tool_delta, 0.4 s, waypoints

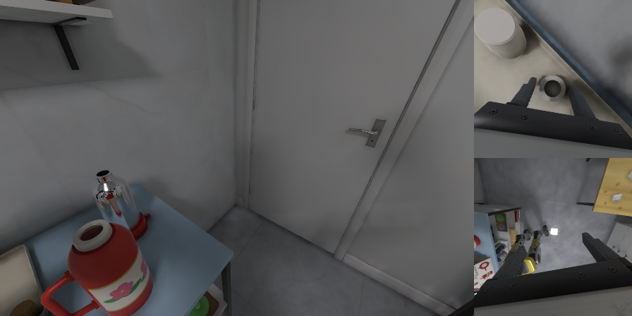R 466 36 92, 0 100 0, 96 0 -28, 110. L -770 536 177, -50 87 3, 6 0 100, 64. Base. Head 16 31. Camera 565, 0 52 86, 100 0 0

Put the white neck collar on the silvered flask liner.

R500500500 L498500504500500500497 B500500500
